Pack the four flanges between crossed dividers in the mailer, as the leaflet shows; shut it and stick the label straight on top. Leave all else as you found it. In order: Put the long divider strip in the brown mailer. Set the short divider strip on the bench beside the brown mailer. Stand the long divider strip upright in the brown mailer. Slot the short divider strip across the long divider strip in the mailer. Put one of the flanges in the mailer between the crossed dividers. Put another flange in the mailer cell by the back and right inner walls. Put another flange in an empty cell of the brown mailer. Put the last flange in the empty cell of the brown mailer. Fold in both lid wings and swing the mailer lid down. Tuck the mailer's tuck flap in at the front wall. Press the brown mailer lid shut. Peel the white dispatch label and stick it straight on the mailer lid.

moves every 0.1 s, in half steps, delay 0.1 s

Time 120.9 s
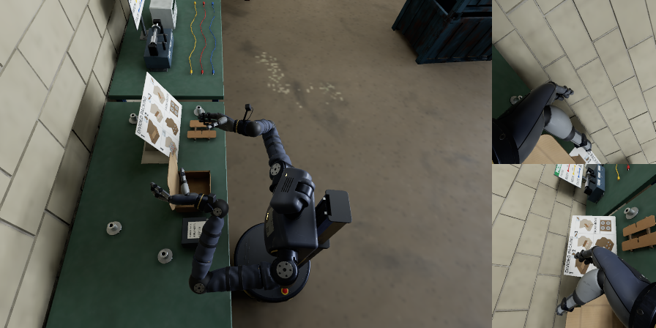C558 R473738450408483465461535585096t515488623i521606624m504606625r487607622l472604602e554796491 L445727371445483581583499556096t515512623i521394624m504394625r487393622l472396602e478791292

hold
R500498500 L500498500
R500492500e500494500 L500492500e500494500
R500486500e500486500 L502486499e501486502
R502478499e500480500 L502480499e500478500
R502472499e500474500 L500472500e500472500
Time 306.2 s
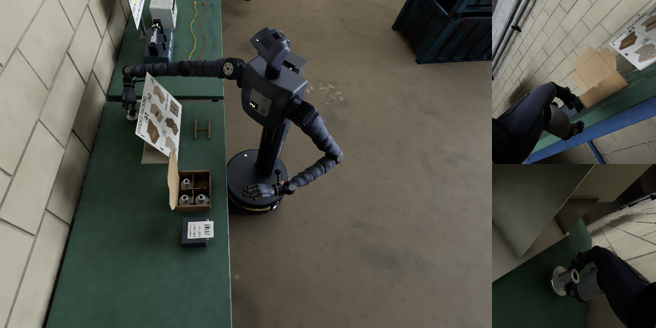C558 R358800519476589462538472412026t515526624i524567625m506567625r490540559l479540554e433765573 L525814396418554481553584512033t515477624i524429625m506430625r490460566l478460559e642798450

R492422509
R495444507
R498470504r499501499l500501499
hold
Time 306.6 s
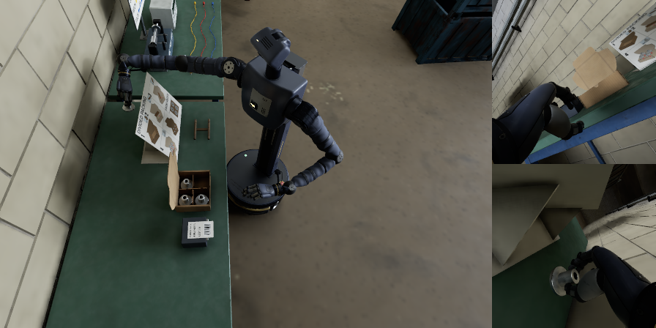C558 R357785521476589462538472412026t515526624i524567625m506567625r491541557l479540552e432759573 L525814396418554481553584512033t515477624i524429625m506430625r490460566l478460559e642798450

hold
Rr500501499l500501499
L500500500
R500494500 L500496500
R500484500e499488496 L500484500e500484500
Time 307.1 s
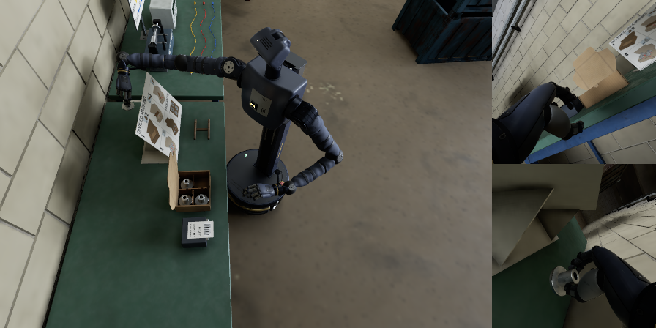C558 R357785521476589462537472412026t515526624i524567625m506567625r490542556l478542551e431759573 L525814396418554481553584512033t515477624i524429625m506430625r490460566l478460559e643798449

R501472502e500474497 L500472500e500470500
R501462502e500462500 L501464502e498460501
R501454502e500456500 L501456502e500458500
R500444500e497452500 L502446499e505452496
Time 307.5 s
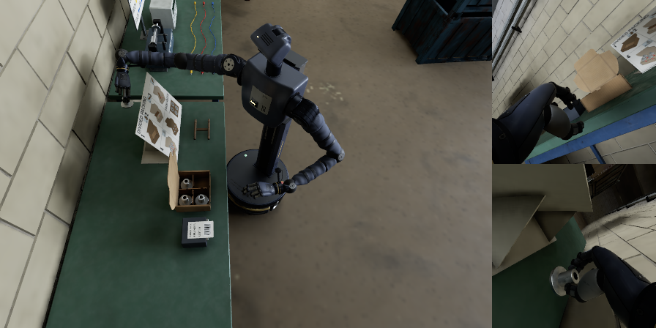C558 R357778521476589462538472412026t515526624i524567625m506567625r490542556l478542551e431752573 L525807397418554481553584512033t515477624i524429625m506430625r490460566l478460559e643790449

R502446499e497454500 L502448499e503452495
R502450499e500454500 L500452500e503454498
R500454500t500519494r500501500e500456500 L500456500e500456500
R500456500e500456500 L500456500e500458500
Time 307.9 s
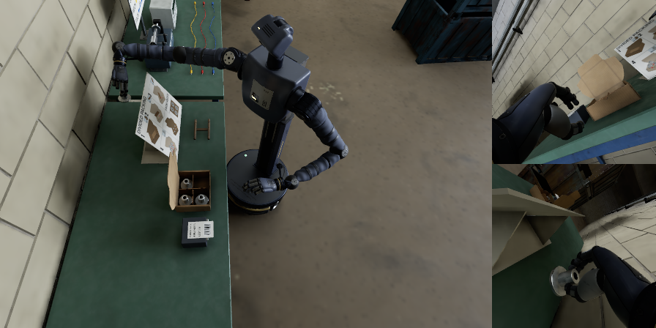C558 R357769521476589462538472412026t515526624i524567625m506567625r490542556l478542551e431745573 L525797396418554481553584512033t515477624i524429625m506430625r490460566l478460559e643782449

R500458500e500458500 L500460500e498460501
R501458502e500458500 L500460500e500460500
R501458502e500460500 L502460499e498460501
R502458499e500458500 L502458499e500458500
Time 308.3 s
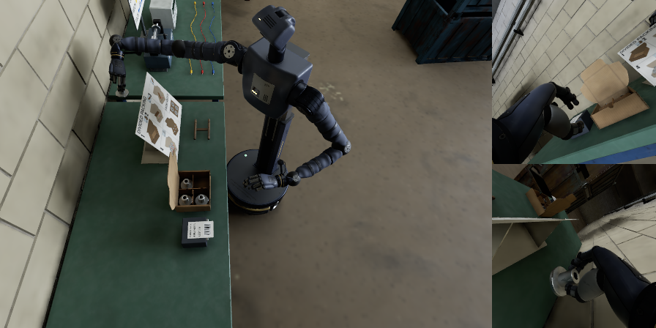C558 R357760521476589462538472412025t514526624i524567625m506567625r490543556l478542551e431735573 L525788396418554481553584512033t515477624i524429625m506430625r490460566l478460559e643774449

R502458499e499456498 L501458502e500458500
R500456500e500456500 L501458502e500458500
R500456500e500458500 L500458500e500460500
R500458500e500460500 L500460500e500460500
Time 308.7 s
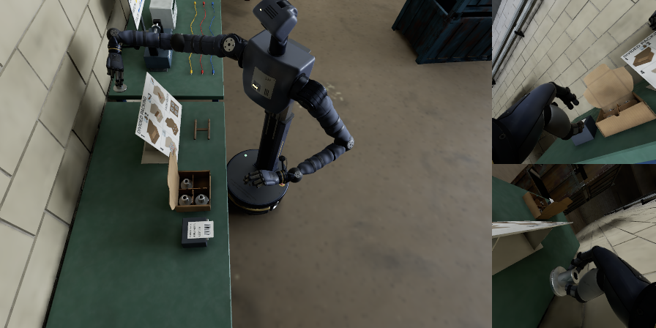C558 R357751521476589462538472412025t514526624i524567625m506567625r490543556l478542551e431726573 L525779396418554481553584512033t515477624i524429625m506430625r490460566l478460559e643764449

R501458502e500460500 L500460500e500460500
R503460500e500460500 L502460499e498460501
R502458499e500458500 L502458499e498458501
R500458500e499456498 L500458500e498458501
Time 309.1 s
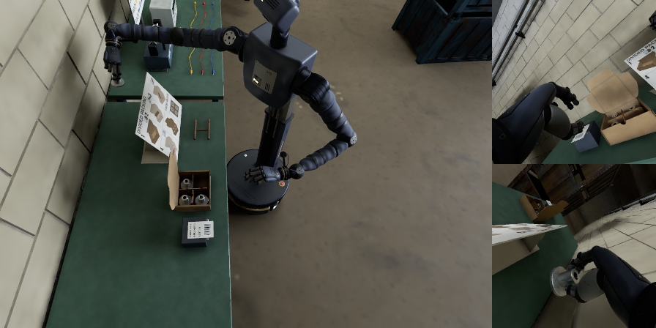C558 R357741521476589462538472412025t514526624i524567625m506567625r490543556l478542551e431715573 L525769396418554481553584512033t515477624i524429625m506430625r490460566l478460559e643753449

R500462500e500458500 L500464500e497460502
R500474500e500466500 L500476500e497468505
R502486499 L500486500e498482504
hold
